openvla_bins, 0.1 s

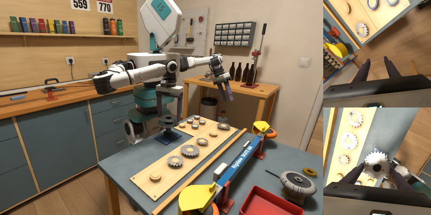R 37 50 886, 0 93 35, -87 -17 46, 99. L 432 -50 1102, 33 94 5, -27 5 96, 52. Base. Camera 481, 0 -93 -36

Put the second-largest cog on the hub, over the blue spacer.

128 130 129 128 128 128 177 128 128 128 128 128 128 104 128 128 128
